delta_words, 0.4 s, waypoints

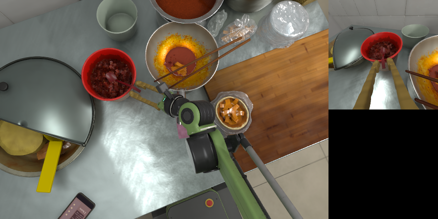R -77 869 198, -69 60 40, 51 1 86, 22. Camera 1841, 1 99 15, 100 -1 0

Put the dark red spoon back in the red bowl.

R right 3 up 3 near 2 tipaway 0 open 7
